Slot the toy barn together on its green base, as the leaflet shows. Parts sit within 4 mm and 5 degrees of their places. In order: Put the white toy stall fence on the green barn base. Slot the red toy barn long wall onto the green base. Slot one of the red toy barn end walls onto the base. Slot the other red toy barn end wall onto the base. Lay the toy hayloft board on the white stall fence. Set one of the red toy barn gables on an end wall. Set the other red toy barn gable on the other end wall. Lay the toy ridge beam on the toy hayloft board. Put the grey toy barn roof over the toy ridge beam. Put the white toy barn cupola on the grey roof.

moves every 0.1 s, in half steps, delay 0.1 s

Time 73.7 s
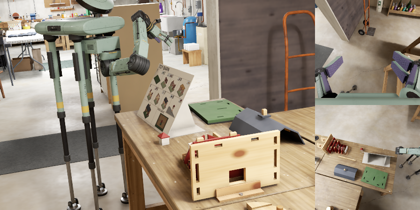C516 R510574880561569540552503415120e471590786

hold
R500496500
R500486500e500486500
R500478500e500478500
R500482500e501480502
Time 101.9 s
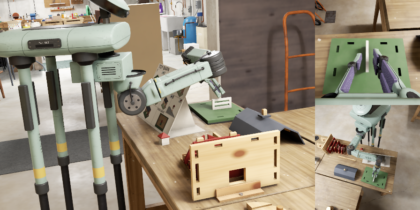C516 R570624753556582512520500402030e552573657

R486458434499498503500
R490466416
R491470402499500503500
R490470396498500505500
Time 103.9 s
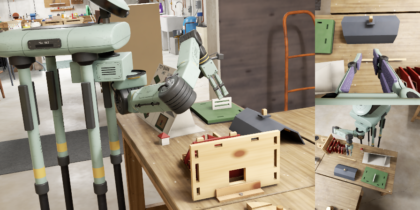C516 R557601647544589511524500403030e510579561

R490500390498500505500e393530455
R490498390498500505500e401536464
R489498388498500505500e394524472
R488498386498500505500e395516480
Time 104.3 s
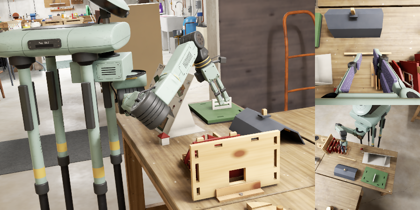C516 R554601623541591511524500403030e488588551

R487498389498500505500e399504489
R489500392e417508497
R489500388498500505500e416502500
R488498390e429496505
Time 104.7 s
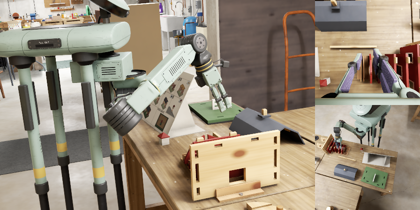C516 R551601600538592510525501403030e467591548

R487498389497500503500e444502505
R487498389497498503500e454492508
R489500388498498505500e456482509
R489498388498500505500
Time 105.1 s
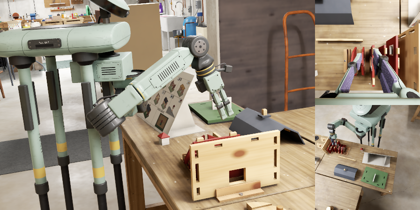C516 R549601576535593510526501403030e454591550

R489498399497500503500e477482507
R492500406497500503500e480472508
R493506423e485482506
R494516442e492504501
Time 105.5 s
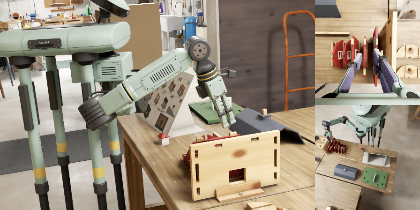C516 R546601553532594510526501404030e447586552

R497534460498500501500e493520499
R499548477
R501550491
R499542498498502501500
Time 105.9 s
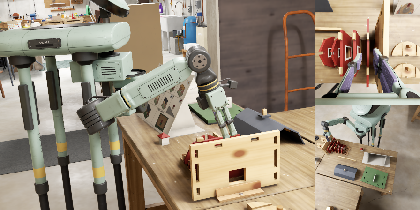C516 R545610547532594509527501404030e445591551

R500522500
R501508502
hold
R500500500
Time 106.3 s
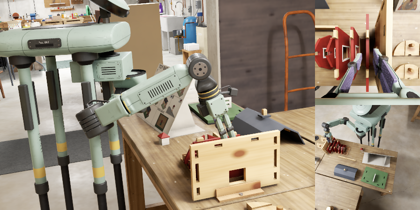C516 R545613547531595508526500403030e445593551

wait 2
R503516501
R505534502
R508548503
R507552501
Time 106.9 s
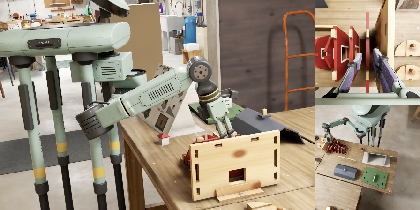C516 R546617547531595508526500403030e444596551

R507544501
R504534500
R503518501
hold
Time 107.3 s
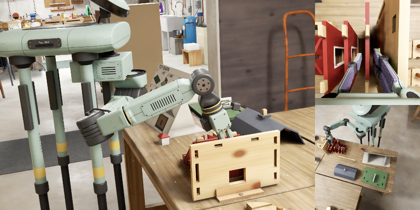C516 R547626548531595509526500403030e444600551

R500500500
R500500500500500500470
hold
hold
hold
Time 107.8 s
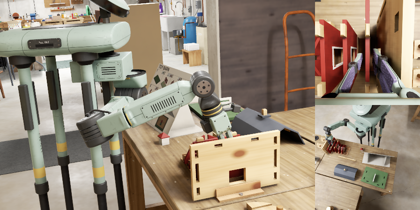C516 R548626548532595509526500403021e444600551

hold
hold
hold
hold
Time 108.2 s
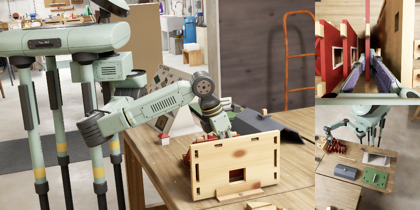C516 R548626548532595509526500403009e444600551

hold
hold
R500478500
R500452500
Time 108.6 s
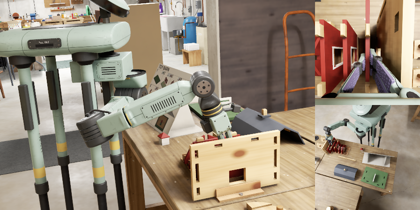C516 R547626548531595509526500403009e444599551

R502424504500498500500
R503404507
R505396513500498500500
R508390519500496500500
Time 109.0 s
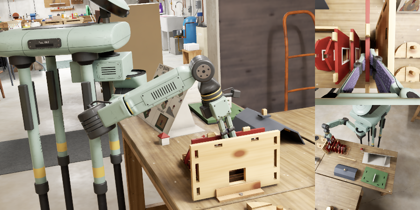C516 R548609549531595509527500404009e448588551

R513394532500494500500e530420510
R518408544500492500500e521420515
R527440571500486500500e529440512
R535474592500482500500
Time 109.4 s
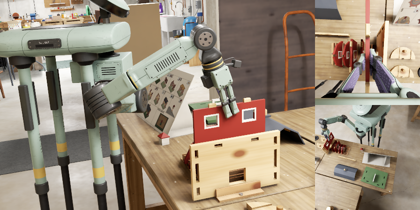C516 R550590555531595510531500405009e453576553

R540498605500480500500
R540504605500480500500
R541506606502478499500
R540506605502480499500
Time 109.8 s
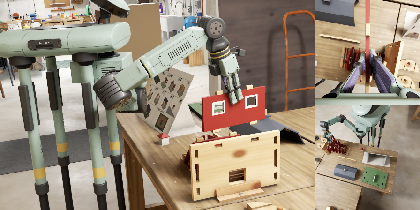C516 R559587578528595514545500411009e465570553

R540506605502480499500e567498501
R538506605500480500500e575500504
R539506603499480498500e575494510
R539506603499480498500e574488518
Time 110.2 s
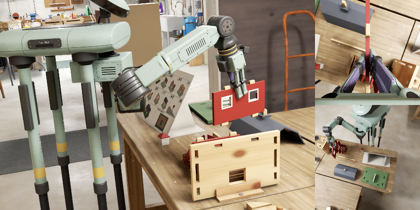C516 R567589598526595518556500417009e476569554

R538504605502478499500e576484523
R538504605502478499500
R540506605502480499500
R540506605502480499500
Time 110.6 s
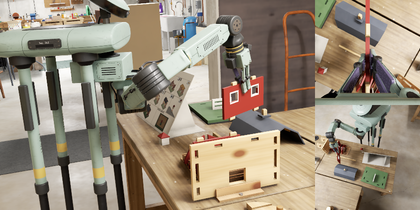C516 R577590623523595522570500429009e497565560

R538506603502480499500e587500540
R535506607499480498500e590504548
R533508608499478498500e584500552
R529506609502478499500e579500556
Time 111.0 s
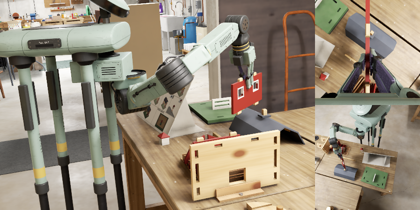C516 R584592642520595525578500438009e511565567

R524506611502478499500e588520562
R518510609501478497500e582526564
R515512611501478497500
R512510610500476500500
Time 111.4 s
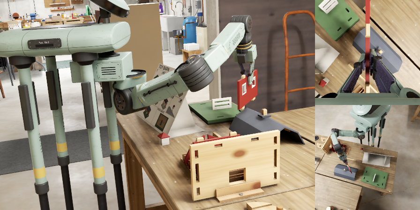C516 R589594665515595528588500452009e529567580

R506510612500476500500
R504512611502476499500
R500512612502476499500
R499512610502476499500
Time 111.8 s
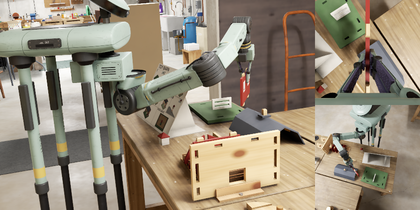C516 R591596689510595530595500468009e541568597

R498512613501476497500
R499514610501476497500
R499512608502476499500
R499512610500476500500
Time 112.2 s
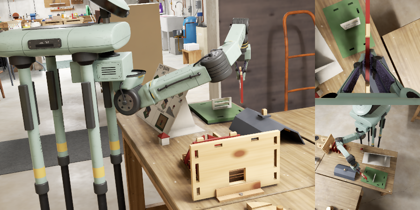C516 R591599715504595532599500488009e551569621

R499512610500476500500
R500514612501476497500
R499516610501476497500
R499518608502476499500
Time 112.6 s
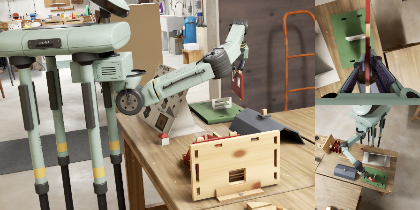C516 R591602739498595532600501506009e554571645

R500522597502480499500
R501532577501484497500
R501550545501490497500
R502566516
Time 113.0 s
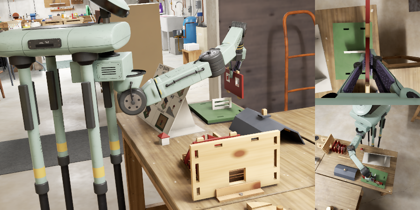C516 R591607757493595531598501519009e551574662

R504562500
R503546497
R501524497
hold
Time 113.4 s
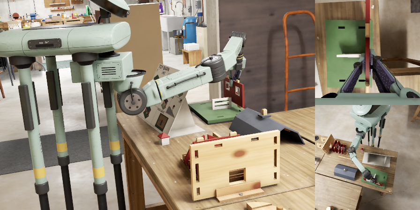C516 R591619759493595532598500520009e553580662

hold
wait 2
R500502500
R499506498
R501510497
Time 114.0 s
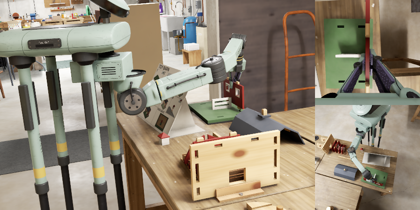C516 R591621759493595532598500520009e554581661

R501510497
R500510500
R500510500
R500510500
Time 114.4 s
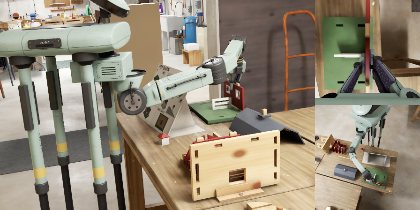C516 R591623759494595532598500520009e554582660

R500510500
R500508500
R499508498
hold
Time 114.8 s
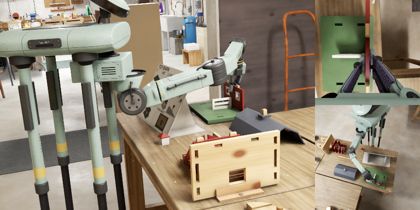C516 R591625759493595532598500521009e554583660

hold
hold
R500504500501500502521
hold
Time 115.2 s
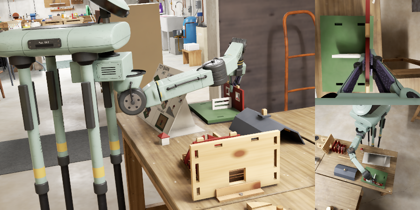C516 R591626758493595532598500521009e554584660

R501502502500500500500
hold
hold
hold
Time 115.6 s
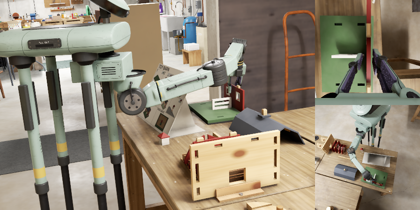C516 R591626759493594532598500521030e554584660

hold
hold
hold
hold
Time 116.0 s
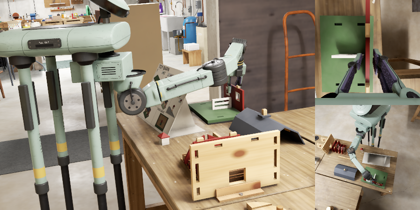C516 R591626759493594532598500521030e554584660

hold
R499478498
R499452498
R500422500
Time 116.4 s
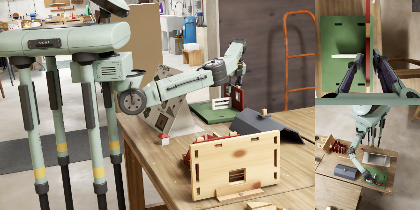C516 R591623758493594532598500520030e554582660

R501404502
R500394500
R497388499
R496388491500502500500
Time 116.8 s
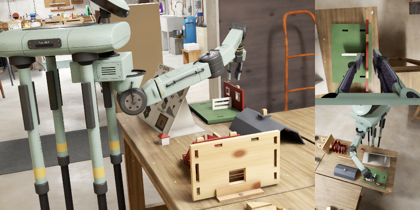C516 R591603758493594532598500521030e549571667

R493392477500506500500
R486408450501512497500
R479430422503518497500
R475452402504522498500
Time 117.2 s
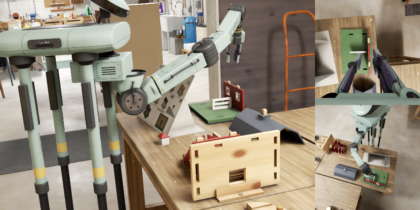C516 R589582751496594533599499514030e547561658

R471468397504522498500
R471478395504524498500e510506375
R471482391504524498500e504514377
R471488391504524500500e492510380
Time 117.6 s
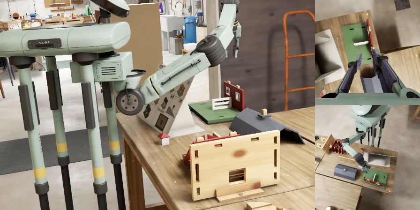C516 R583575730505593536600496497030e549560630

R469492387503524501500
R468496390503524501500
R470498389504526500500
R470500389504526498500
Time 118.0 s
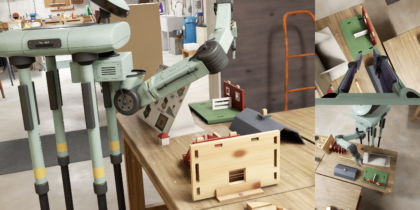C516 R577573709512592538598495482030e545560611

R468502390504524498500
R468506390504524498500
R471508391503524501500
R471512391503524501500
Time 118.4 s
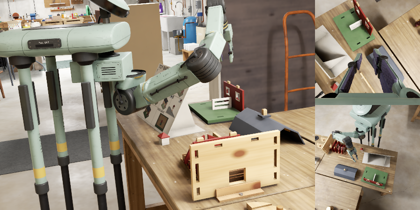C516 R570573684522590538592494461030e531564584

R470514389504524498500
R468514390504526498500e416528415
R468516388504526498500
R468516390504524498500
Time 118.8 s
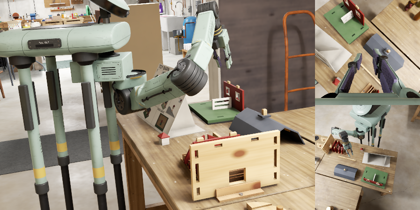C516 R564575663529589536585494447030e518569570

R472518393504524498500
R472522393504524500500
R470524389504524498500
R470526394502524499500
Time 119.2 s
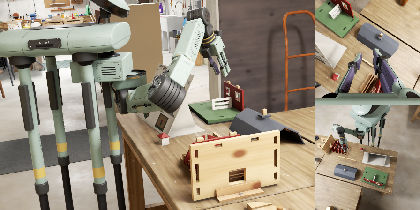C516 R556580638538586533572495431030e494582554

R470528394502526499500
R472530393504524498500e400554476
R471532395504522498500e398556483
R470536394504524498500e387546492
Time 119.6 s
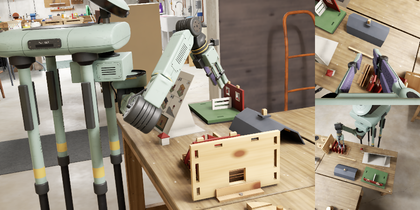C516 R550585615545585528559496419030e473595548

R471536395504524498500e383538500
R471538397504524498500
R472544399502524499500
R473548401502524499500
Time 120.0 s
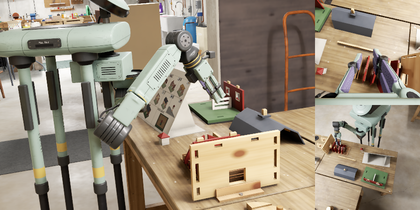C516 R544592596550583524546498411030e456602549

R475552407502522499500e425550522
R477558417502520499500e418538527
R480558430501516497500e436540528
R486552454502510499500
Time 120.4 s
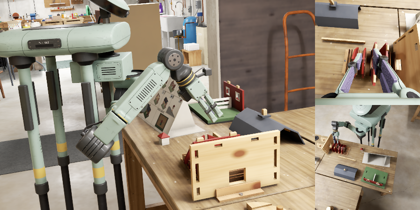C516 R539603576554582518531500405030e440614553

R493540477500506500500
R498524490
hold
R500500500
